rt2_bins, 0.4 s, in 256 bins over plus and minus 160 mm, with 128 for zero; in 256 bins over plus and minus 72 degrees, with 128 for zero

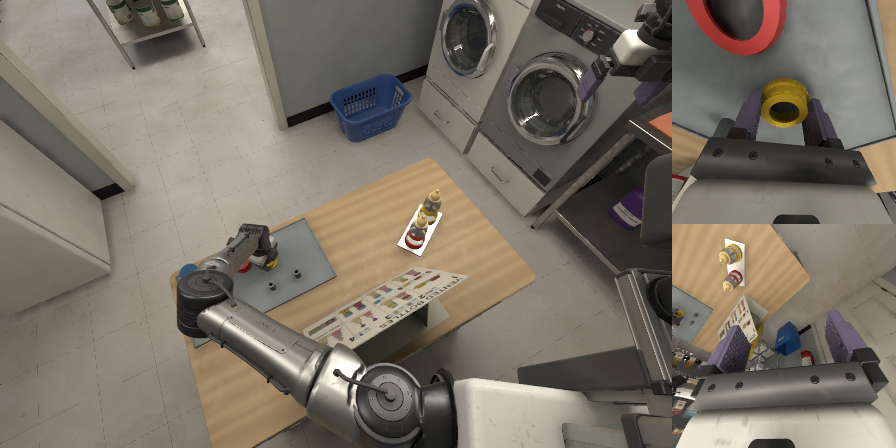R 622 -163 583, 0 0 -100, 0 -100 0, 94. L 423 607 29, 0 0 -100, 96 -28 0, 52. Base. Camera 47 287 1002, 48 10 -87, 13 -99 -4

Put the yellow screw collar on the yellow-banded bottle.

0 128 128 128 128 128 128 0 128 128 137 128 128 128 144 128 128 128
